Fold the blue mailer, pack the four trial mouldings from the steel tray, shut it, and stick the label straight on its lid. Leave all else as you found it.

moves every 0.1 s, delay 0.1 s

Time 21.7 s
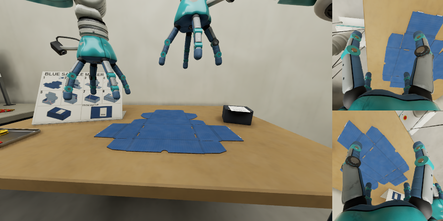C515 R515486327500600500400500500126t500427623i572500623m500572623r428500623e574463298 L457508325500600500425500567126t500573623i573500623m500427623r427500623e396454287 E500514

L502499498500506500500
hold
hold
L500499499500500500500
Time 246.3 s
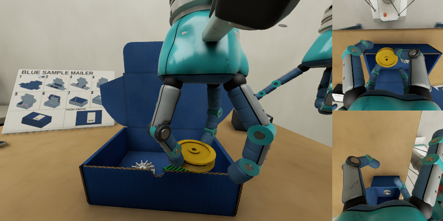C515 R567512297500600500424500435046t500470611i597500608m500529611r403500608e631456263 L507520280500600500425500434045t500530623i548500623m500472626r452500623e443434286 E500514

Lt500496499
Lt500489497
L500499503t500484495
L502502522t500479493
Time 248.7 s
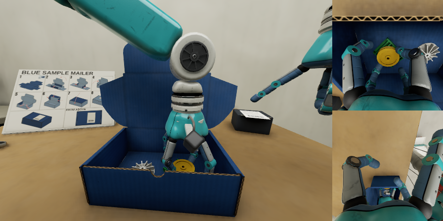C515 R567512297500600500424500435046t500470611i597500608m500529611r403500608e631456263 L509545303500600500425500434053t500539625i548500623m500473625r452500623e447455294 E500514

Lt500509498m500489499
Lt500493500m500491499
Lt500486501
Lt500488501
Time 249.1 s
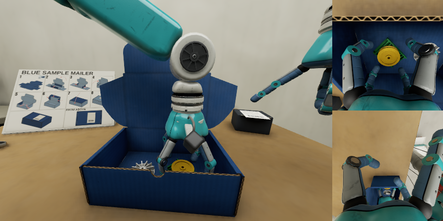C515 R567512297500600500424500435046t500470611i597500608m500529611r403500608e631456263 L509545303500600500425500434078t500552623i548500623m500461624r452500623e447455294 E500514

Lt500493500
hold
hold
Lt500499500
hold
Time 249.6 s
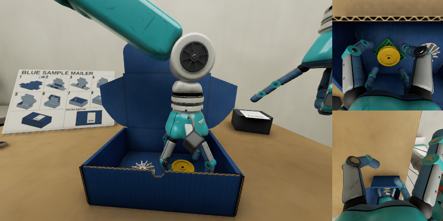C515 R567512297500600500424500435046t500470611i597500608m500529611r403500608e631456263 L509545303500600500425500434070t500542623i548500623m500458624r452500623e447455294 E500514

hold
L500493499t500495500i492500500m500505499r509500500
L500486499i488500500r512500500
L500478499t500495500m500505500
L500471498t500494499i494500499m500508499
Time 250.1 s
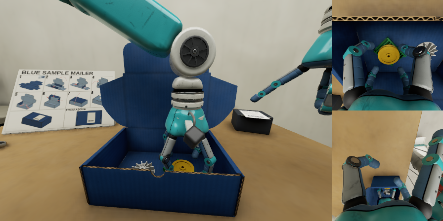C515 R567512297500600500424500435046t500470611i597500608m500529611r403500608e631456263 L509540303500600500425500434062t500537623i539500623m500462623r461500623e446452294 E500514

L499459496t500485496i483500496m500521495r517500496e493476493
L498451492t500497499i495500499m500504499r505500499e491470490
L490455484500501500500t500504501i501500501m500495501r499500501
L479465479500503500500r493500502
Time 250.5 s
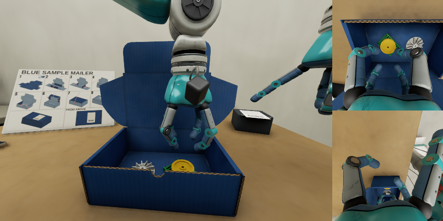C515 R567512297500600500424500435046t500470611i597500608m500529611r403500608e631456263 L507522299500600500425501434046t500531622i530500622m500471622r469500622e441441290 E500514

L463480488500504501500
L451491500500505501500e454491496
L446497507499506500500m500499500e449497495
L446498509499507500500i501500500e449501493
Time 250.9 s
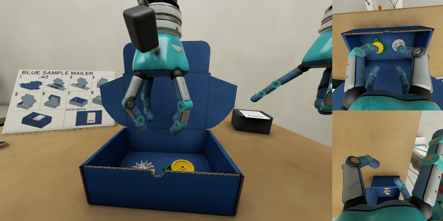C515 R567512297500600500424500435046t500470611i597500608m500529611r403500608e631456263 L488517298500600500420501440058t500536623i535500623m500464623r465500623e422436288 E500514

L446499510500507501500e450503490
L446498510500507501500e451504487
L446499510500507500500e452506484
L446499511500507500500e453506480
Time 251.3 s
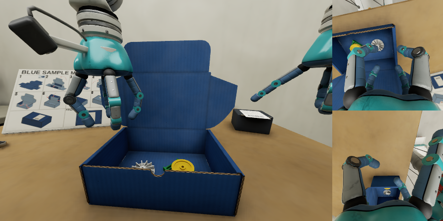C515 R568512297500600500424500435046t500470611i597500608m500529611r403500608e631456263 L465517302501600500414501449058t500536623i536500623m500464623r465500623e400437282 E500514

L446499510500507501500
L446498509500508501500
L446498507500508501500
L445499505500508501500
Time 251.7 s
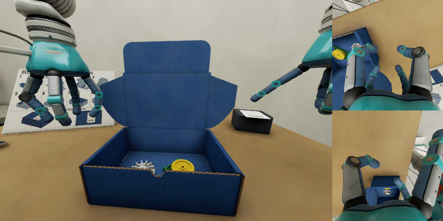C515 R567512297500600500424500435046t500470611i597500608m500529611r403500608e631456263 L442517306500600500409500459058t500536623i536500623m500464623r465500623e382441271 E500514

L445499503500508500500e467507468
L446498501500508500500
L446498499500508501500
L445499498500507501500
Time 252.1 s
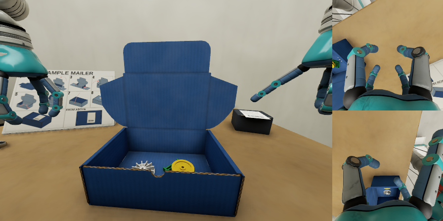C515 R567512297500600500424500435046t500470611i597500608m500529611r403500608e631456263 L418517307500600500405500470058t500536623i536500623m500464623r465500623e368445257 E500514

L445500498500507500500
L445502496500507500500
L447507496500507501500
L447512497500507501500
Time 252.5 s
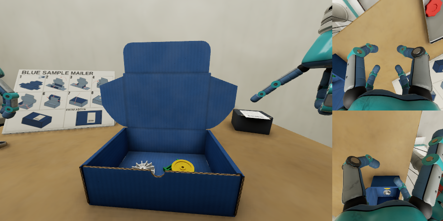C515 R567512297500600500424500435046t500470611i597500608m500529611r403500608e631456263 L397518306501600500402501479058t500536623i536500623m500464623r465500623e360450243 E500514

L448516498500506500500
L450519497500506500500
L451521497500506500500
L452521498500505501500
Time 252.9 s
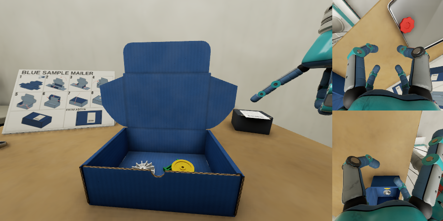C515 R567512297500600500424500435046t500470611i597500608m500529611r403500608e631456263 L372527304501600500401501489058t500536623i536500623m500464623r465500623e357454237 E500514

L460517498500504501500
L471512498500503500500
L485506499
hold
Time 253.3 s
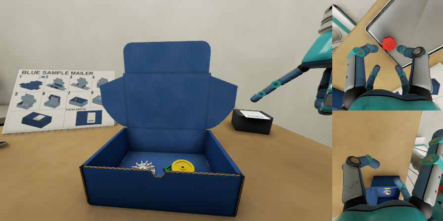C515 R567512297500600500424500435046t500470611i597500608m500529611r403500608e631456263 L359533304501600500400501494058t500536623i536500623m500464623r465500623e357456236 E500514

hold
hold
hold
Lt500501500i501500500m500493500r499500500
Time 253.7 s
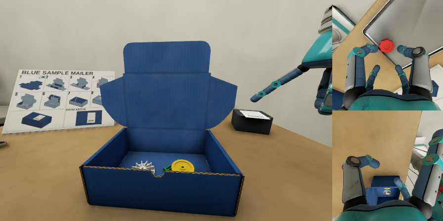C515 R567512297500600500424500435046t500470611i597500608m500529611r403500608e631456263 L359533304500600500400500494058t500536623i536500623m500464623r465500623e357456236 E500514

hold
hold
hold
hold
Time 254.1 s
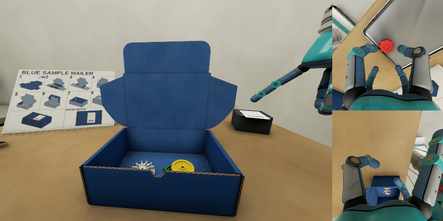C515 R567512297500600500424500435046t500470611i597500608m500529611r403500608e631456263 L359533304500600500400500494066t500536623i536500623m500458623r464500623e357456236 E500514

hold
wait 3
L500509497e501499502
L500520496e501500504
L501524496
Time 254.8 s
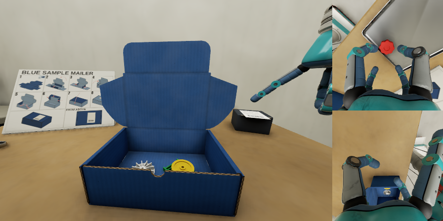C515 R567512297500600500424500435046t500470611i597500608m500529611r403500608e631456263 L359537303500600500400500494066t500536623i536500623m500458623r464500623e357455237 E500514

L501523497
L500519498
L500515499
L500511499
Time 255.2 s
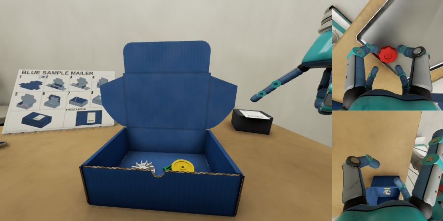C515 R567512297500600500424500435046t500470611i597500608m500529611r403500608e631456263 L359547302500600500400500494066t500536623i536500623m500458623r464500623e357457240 E500514

L500507499
L500503500
hold
hold
L500498499i499500500r499500500
